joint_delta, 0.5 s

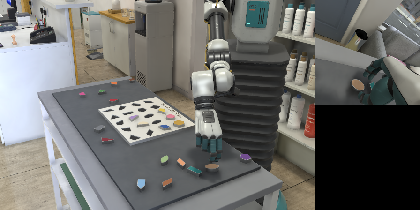R joints 47 -8 57 3 -67 -15, 676 -121 869, -1 0 -100, 95 32 -1, 36, tips 15 21 124, 24 72 125, 6 73 125, -10 40 66, -21 38 59. Torso joints 359. Base. Camera 1567 -83 1426, -89 -21 -41, -23 97 0

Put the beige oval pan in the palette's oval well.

R511501455514537481501t499500500r500500500l501500499 B500500500
